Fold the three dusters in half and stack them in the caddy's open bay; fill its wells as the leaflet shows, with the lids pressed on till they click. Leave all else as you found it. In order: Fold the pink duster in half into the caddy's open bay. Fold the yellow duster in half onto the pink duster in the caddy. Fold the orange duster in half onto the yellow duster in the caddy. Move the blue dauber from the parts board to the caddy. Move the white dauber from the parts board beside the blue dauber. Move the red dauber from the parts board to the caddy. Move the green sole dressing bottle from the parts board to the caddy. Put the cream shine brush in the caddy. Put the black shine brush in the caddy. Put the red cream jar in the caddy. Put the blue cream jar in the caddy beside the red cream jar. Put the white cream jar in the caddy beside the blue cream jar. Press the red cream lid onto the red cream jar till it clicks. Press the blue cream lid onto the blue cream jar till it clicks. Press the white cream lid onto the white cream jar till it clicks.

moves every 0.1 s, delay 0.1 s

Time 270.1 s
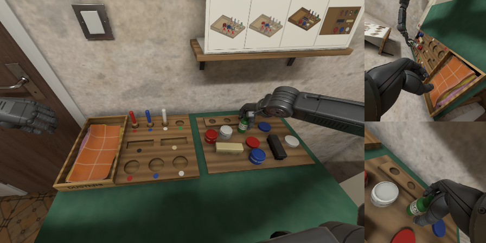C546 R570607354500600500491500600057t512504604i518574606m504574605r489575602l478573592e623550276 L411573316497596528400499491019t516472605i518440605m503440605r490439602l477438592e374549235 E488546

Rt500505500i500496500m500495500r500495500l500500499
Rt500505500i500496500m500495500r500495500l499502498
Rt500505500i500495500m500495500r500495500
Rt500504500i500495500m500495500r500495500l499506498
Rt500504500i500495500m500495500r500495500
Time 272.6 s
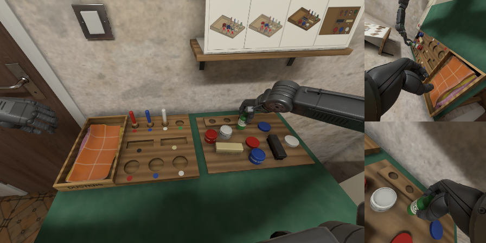C546 R566602358500600500491500600026t512519604i518558606m503557605r489552602l477573592e620546282 L411573316497596528400499491019t516472605i518440605m503440605r490439602l477438592e373549235 E488546

R453493513e472486538
R451496508e470487536
R450498504501500500500e467488535
R449498501
R449499499
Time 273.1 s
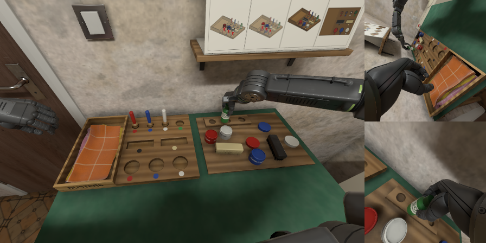C546 R547600363500600500491500600026t512519604i518558606m503557605r489552602l477573592e608540297 L411574316497596528400499491019t516472605i518440605m503440605r490439602l477438592e374549235 E488546

R449499498
R450499498
R450499498e460493526
R450499498
R450500498
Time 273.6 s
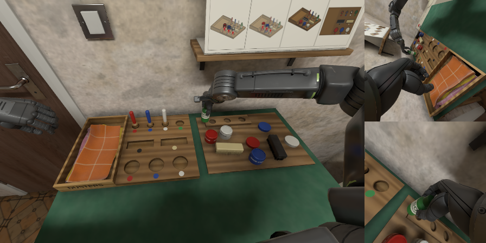C546 R526599363500600500491500600026t512519604i518558606m503557605r489552602l477573592e593537309 L411574316497596528400499491019t516472605i518440605m503440605r490439602l477438592e374549235 E488546

R450501498
R451502498
R459502497e463499514
R469502497
R483500498
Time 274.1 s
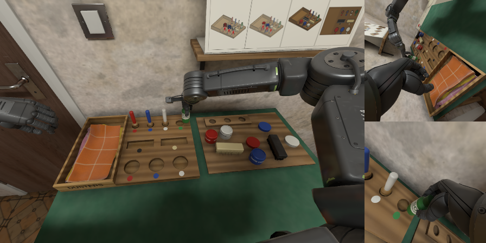C546 R506600363500600500491500600026t512519604i518558606m503557605r489552602l477573592e577537316 L411574316497596528400499491019t516472605i518440605m503440605r490439602l477438592e374549235 E488546

hold
R499499499
hold
hold
hold
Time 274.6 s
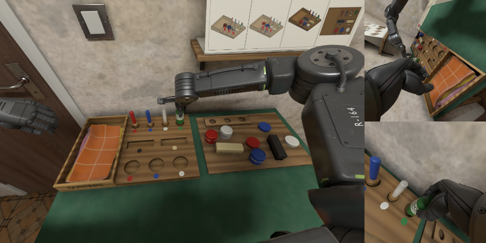C546 R502601363500600500491500600026t512519604i518558606m503557605r489552602l477573592e575537317 L411574316497596528400499491019t516472605i518440605m503440605r490439602l477438592e374549235 E488546

hold
hold
R503499499
hold
hold
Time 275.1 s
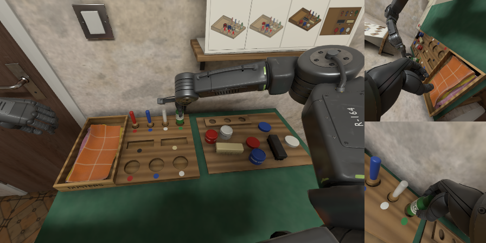C546 R503601363500600500491500600026t512519604i518558606m503557605r489552602l477573592e576537317 L411574316497596528400499491019t516472605i518440605m503440605r490439602l477438592e374549235 E488546

hold
hold
R501500499
R500503499
R500505499
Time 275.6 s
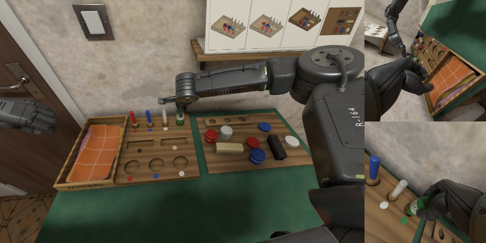C546 R503601363500600500491500600026t512519604i518558606m503557605r489552602l477573592e576537317 L411574316497596528400499491019t516472605i518440605m503440605r490439602l477438592e374549235 E488546

R500507499
R501507499
R501507499
R501507499
R501506499
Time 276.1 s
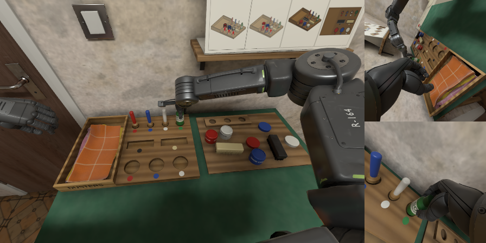C546 R503603363500600500491500600026t512519604i518558606m503557605r489552602l477573592e575538317 L411574316497596528400499491019t516472605i518440605m503440605r490439602l477438592e374549235 E488546

R501506499
R502506500
R502506499
R501505499
hold
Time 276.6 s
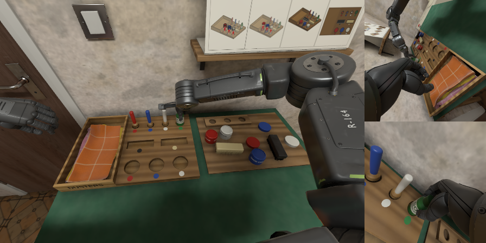C546 R503607363500600500491500600026t512519604i518558606m503557605r489552602l477573592e575540317 L411574316497596528400499491019t516472605i518440605m503440605r490439602l477438592e374549235 E488546

hold
R501499499
hold
hold
hold
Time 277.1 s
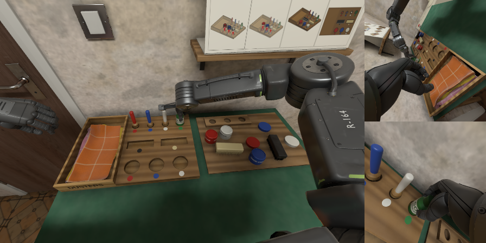C546 R503607363500600500491500600026t512519604i518558606m503557605r489552602l477573592e575540317 L411574316497596528400499491019t516472605i518440605m503440605r490439602l477438592e374549235 E488546

hold
hold
Rt501510498i499493498m501497499
Rt500501500i500499500m500499500
Rt500499500i500501500m500501500r500501500
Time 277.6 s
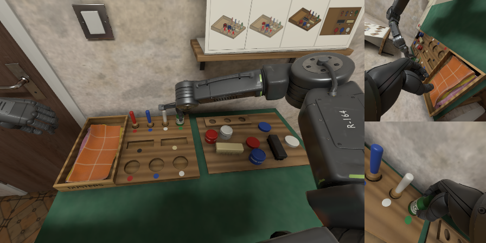C546 R503607363500600500491500600027t512519604i518559606m503557605r489552602l477573592e575540317 L411574316497596528400499491019t516472605i518440605m503440605r490439602l477438592e374549235 E488546

Rt500499500i500502500m500502500r500502500l500502500
Rt500499500i500502500m500502500r500503500l500503499
Rt500498500i500503500m500503500r500504500l500503499
Rt500492500i500508500m500508500r500510500l500507497
Rt501489500i500512500m500513500r500515500l500509496
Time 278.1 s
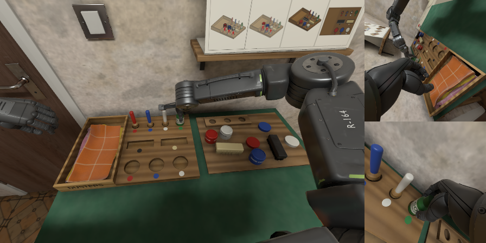C546 R503607363500600500491500600032t512516605i518561606m503560605r489555602l477575591e575540317 L411574316497596528400499491019t516472605i518440605m503440605r490439602l477438592e374549235 E488546

Rt501492500l500507497
Ri500505500r500511500l500503499
Rl500499501
hold
R505499500l500497502
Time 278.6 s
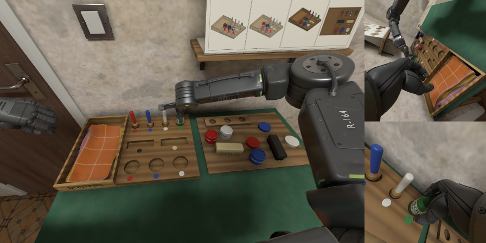C546 R503607363500600500491500600053t513506605i518573606m503573605r489572602l477584588e575540317 L411574316497596528400499491019t516472605i518440605m503440605r490439602l477438592e374549235 E488546

R512498500l500497502
R523496501l500496502
R534494501499501500500l500496502
R542492500l500496501
R545489497499502500500l500497501
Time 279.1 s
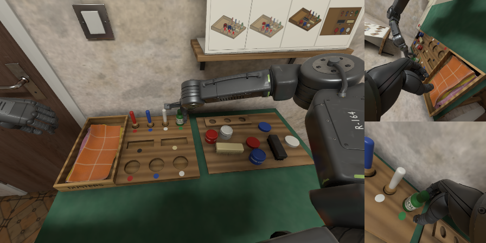C546 R509606363500600500491500600054t513506605i518573606m503573605r489573602l477578591e581540316 L411574316497596528400500491019t516472605i518440605m503440605r490439602l477438592e374549235 E488546

R545487494500503500500e537494481
R545486492500504500500e536493479
R541487492
R533489494500503499500
R523492496
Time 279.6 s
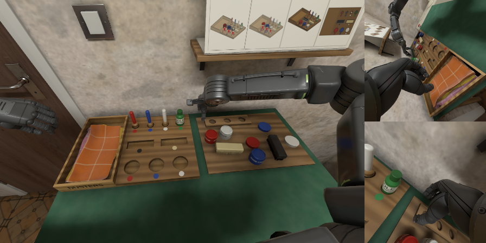C546 R527601361500600500495500600054t513506605i518573606m503573605r489573602l477575592e596538307 L411574316497596528400500491019t516472605i518440605m503440605r490439602l477438592e374549235 E488546

hold
hold
R501499499
R501499499
hold
